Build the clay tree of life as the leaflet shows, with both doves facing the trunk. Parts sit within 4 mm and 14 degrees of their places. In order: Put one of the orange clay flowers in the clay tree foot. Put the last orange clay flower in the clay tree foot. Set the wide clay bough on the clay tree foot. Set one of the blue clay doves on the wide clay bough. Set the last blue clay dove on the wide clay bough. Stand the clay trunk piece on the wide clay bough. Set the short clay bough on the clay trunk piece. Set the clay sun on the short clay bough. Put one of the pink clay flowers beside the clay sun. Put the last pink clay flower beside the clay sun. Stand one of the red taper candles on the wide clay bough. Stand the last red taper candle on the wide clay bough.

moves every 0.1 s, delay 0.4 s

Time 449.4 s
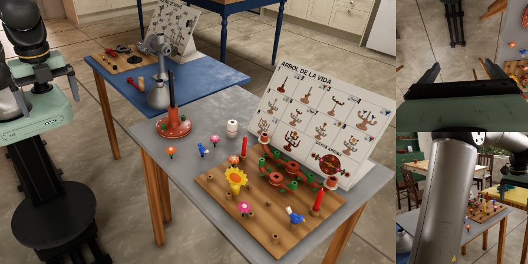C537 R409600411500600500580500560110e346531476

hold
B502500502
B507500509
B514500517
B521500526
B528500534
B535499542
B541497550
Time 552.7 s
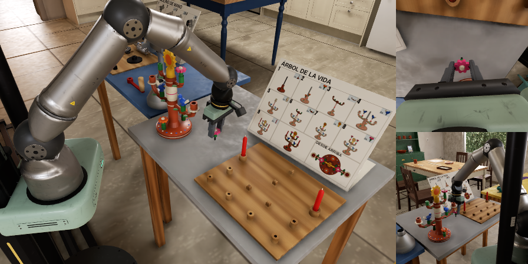C537 R514660465490599509433500426035e460547419

R491462533500504501500
R490466536500504500500
R489467538500504500500e490498516
R487469538500504500500
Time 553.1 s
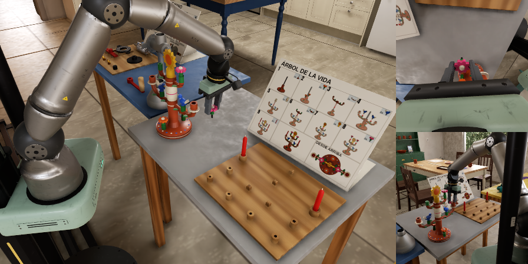C537 R510640472491599509429500429035e451540420

R485471539500504500500
R482472538501504500500
R478474536500504500500
R471476531500504500500
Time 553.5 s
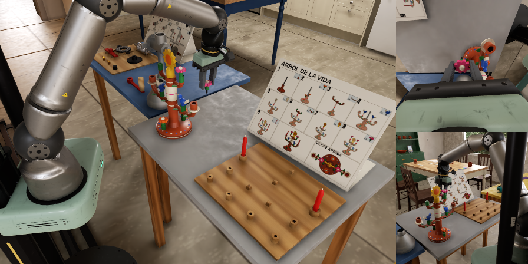C537 R506624488491599510425500434035e446539425

R464478526500504500500
R458480516500504500500
R454485506500504501500
R455490496
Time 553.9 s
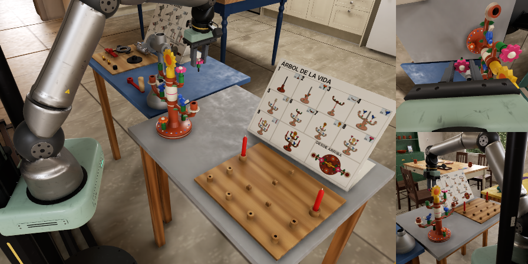C537 R498611504491599511421500439035e443539432

R459495490500501500500
R468499489
R477502490
R488507494500500501500
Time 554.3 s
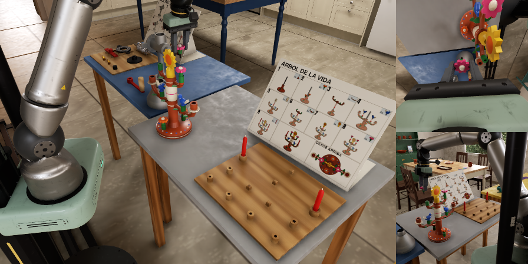C537 R480603512492599511417500444035e433534432

R496510497
R500508499
R500503500
hold
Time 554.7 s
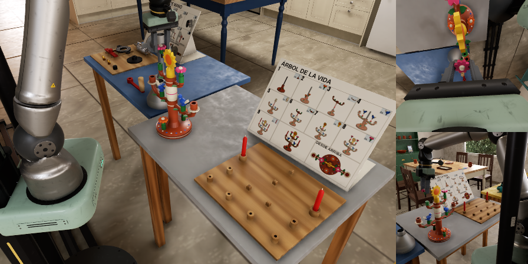C537 R465602508493599511417500445035e423529425

hold
hold
hold
hold
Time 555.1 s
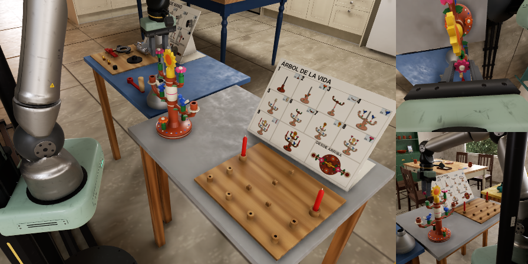C537 R464605507492599511417500445035e422529425

R500501500
R500503500
R500504500499500500500
R500505500
R500505500
R500505500
R500505500
R500505500
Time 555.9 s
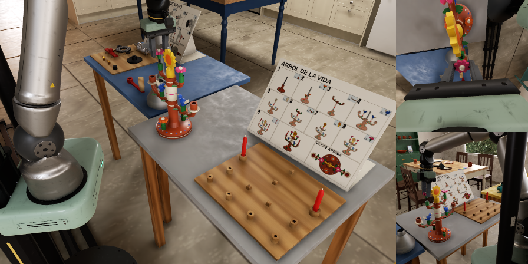C537 R464606507492599511417499445035e423529425

R500504500
R500504500
R500505500
R500504500
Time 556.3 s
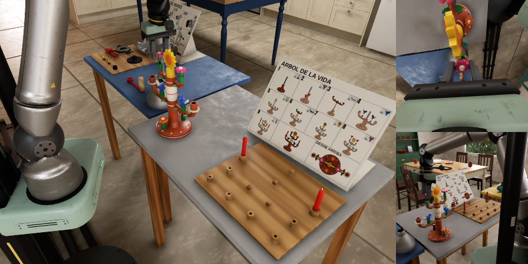C537 R464608507492599511417499445035e423529426

R500503500
hold
hold
hold
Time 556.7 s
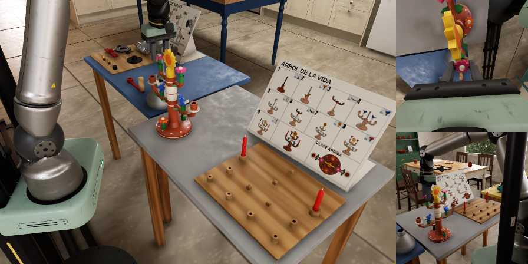C537 R464611507492599511417499445035e424529426

R500500500500500500511
hold
hold
hold
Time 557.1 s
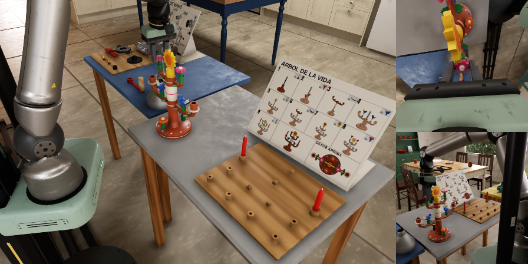C537 R464611507492599511417499445035e424529426

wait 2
R501494499
R501486498
R503475496
R506466493
R514462486
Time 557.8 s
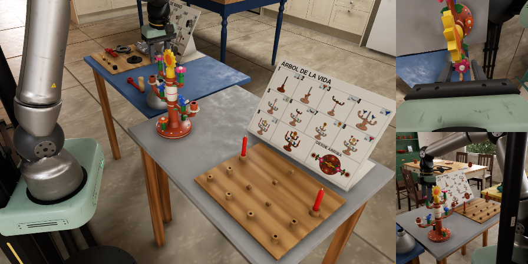C537 R464611507492599511417499445046e424529426

R522465480499500499500
R531475474498499499500
R536486470498499499500
R539497467
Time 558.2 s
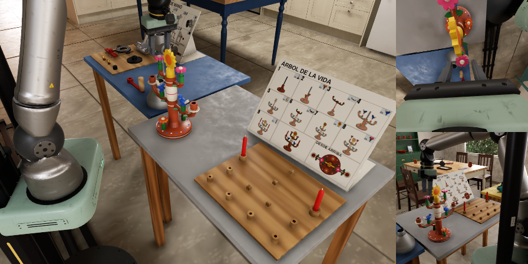C537 R466601505492599511417499445046e422528424

R539504466498499499497
R539510468
R538514469498499498500
R537518469
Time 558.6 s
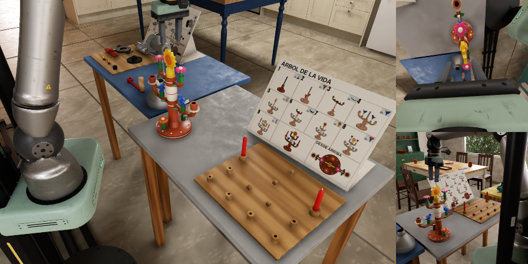C537 R481589492494599509417500444046e424528420

R536520469498500498496
R536523470
R535525471498499499500
R535527472498499498500
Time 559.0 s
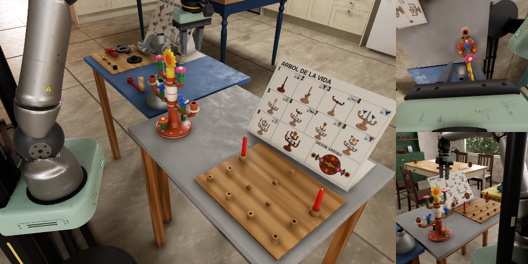C537 R496593480495600507418499443043e429529419

R533529474499499498497
R531531474499499498500
R531534475498499499500
R528536477498500499500e522514502
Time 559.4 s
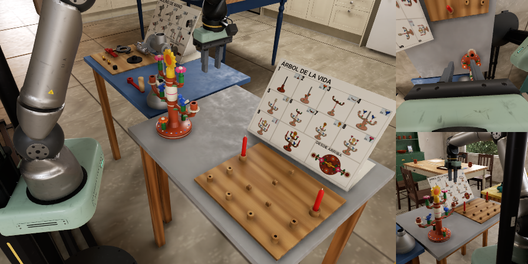C537 R511603466496600504418499442039e437532417

R526538479499500498500
R522540482499499498500
R519542484
R513538489
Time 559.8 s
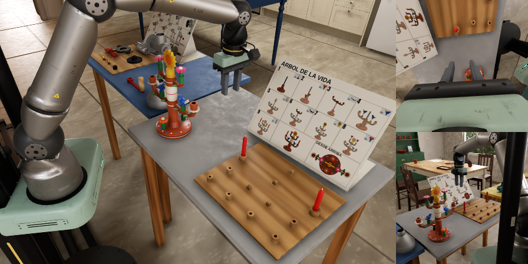C537 R526617455498600502419500441036e447538416

R507532494
R503524498
R501516500
R500507500
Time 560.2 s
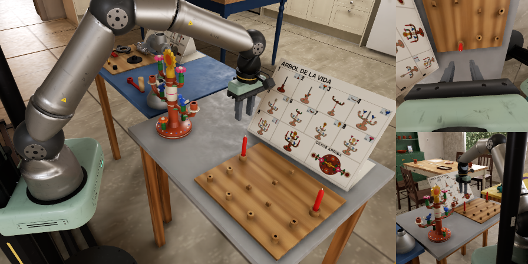C537 R536635447500600500420500440036e457544416

R500502500
hold
hold
hold
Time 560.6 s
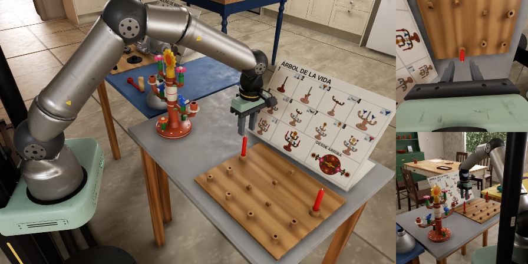C537 R538646445500600500420500440036e461548416

R499504500
R499510500
R500517500
R500522500500500500489
R500523500
R500521500500500500489
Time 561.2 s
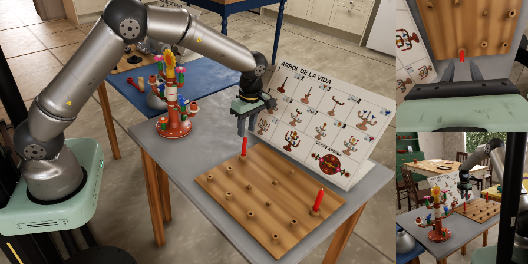C537 R538647445500600500420500440036e462548417

R500515500
R500509500
R500504500
hold
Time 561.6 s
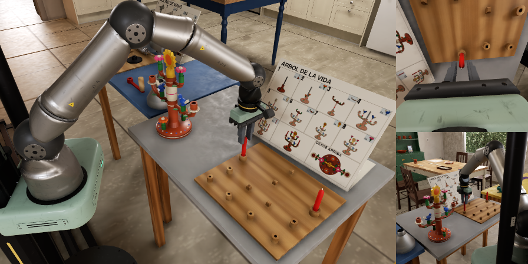C537 R538656445500600500420500440025e465551417

hold
R500500500500500500487
hold
hold
